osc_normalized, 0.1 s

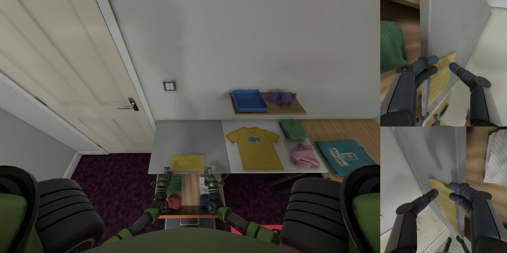R 358 -121 841, 79 13 -60, -61 8 -79, 20, tips 0 -19 145, 12 18 146, -12 18 146. L 361 153 840, 79 -11 -60, 61 10 78, 21, tips 0 19 145, 12 -18 147, -12 -18 147. Base. Head 0 55. Camera 102 0 1760, 57 0 -82, 0 -100 0

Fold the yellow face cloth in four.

[-0.006, 0.006, -0.001, 0.000, 0.000, 0.000, 0.51, 0.000, -0.063, 0.000, 0.000, 0.052, 0.001, 0.000, 0.063, 0.000, 0.006, -0.005, 0.017, -0.014, 0.014, 0.028, 0.54, 0.000, 0.052, 0.000, 0.000, -0.046, -0.001, 0.000, -0.045, 0.000, 0.000, 0.000, 0.000, 0.000, 0.000]
